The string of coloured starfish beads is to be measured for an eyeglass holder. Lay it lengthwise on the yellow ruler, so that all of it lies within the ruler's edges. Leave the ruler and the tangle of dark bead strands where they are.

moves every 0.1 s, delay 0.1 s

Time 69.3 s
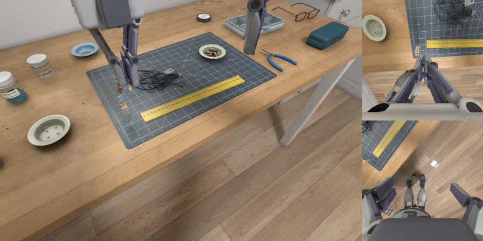C550 R537530302500600500598500479120e589491263 L477552321500600500588500548004e415495293

hold
hold
hold
hold
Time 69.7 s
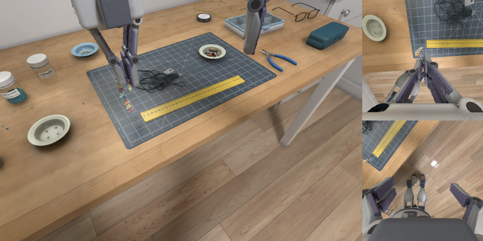C550 R537530302500600500598500479120e589491263 L477552321500600500588500548004e415495293

hold
hold
hold
hold
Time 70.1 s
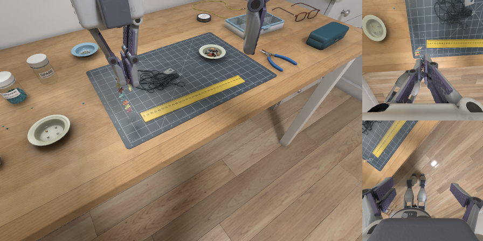C550 R537530302500600500598500479120e589491263 L477552321500600500588500548004e415495293

hold
hold
hold
hold
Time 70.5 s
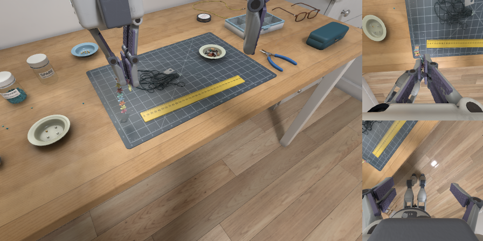C550 R537530302500600500598500479120e589491263 L477552321500600500588500548004e415495293

hold
hold
hold
hold
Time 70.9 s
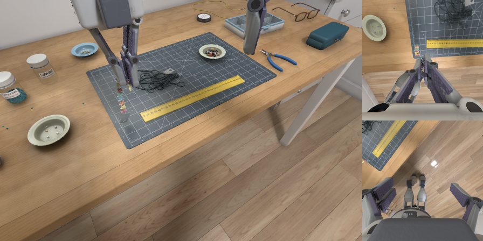C550 R537530302500600500598500479120e589491263 L477552321500600500588500548004e415495293

hold
hold
hold
hold
